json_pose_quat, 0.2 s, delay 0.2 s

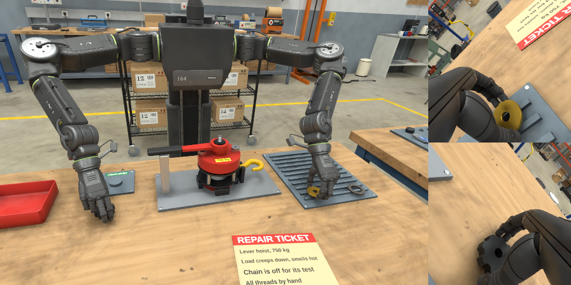R 523 -330 16, 0 0 -100, 95 31 0, 59, tips 12 3 105, 20 75 106, 5 75 105, -8 34 55, -18 33 50. L 593 269 34, 0 0 -100, -100 0 0, 39, tips 13 -5 104, 20 -57 106, 5 -57 106, -8 -34 51, -18 -34 46. Base. Camera 1068 -187 508, -84 24 -49, 25 97 4
{"right": {"position": [0.523, -0.330, 0.016], "rotation": [0.002, -0.588, -0.809, 0.001], "gripper": 0.059, "thumb": [0.012, 0.003, 0.105], "index": [0.020, 0.075, 0.106], "middle": [0.005, 0.075, 0.105], "ring": [-0.008, 0.034, 0.055], "little": [-0.018, 0.033, 0.050]}, "left": {"position": [0.593, 0.269, 0.034], "rotation": [0.000, 0.708, -0.706, 0.002], "gripper": 0.039, "thumb": [0.013, -0.005, 0.104], "index": [0.020, -0.057, 0.106], "middle": [0.005, -0.057, 0.106], "ring": [-0.008, -0.034, 0.051], "little": [-0.018, -0.034, 0.046]}, "base": [0.000, 0.000, 0.000]}

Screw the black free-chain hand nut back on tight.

{"right": {"gripper": 0.060, "little": [-0.017, 0.033, 0.051]}, "left": {"position": [0.568, 0.215, 0.096], "rotation": [0.001, 0.709, -0.706, 0.002], "gripper": 0.024, "thumb": [0.014, -0.029, 0.101], "index": [0.018, -0.045, 0.103], "middle": [0.005, -0.046, 0.101], "ring": [-0.008, -0.034, 0.050], "little": [-0.018, -0.034, 0.045]}}
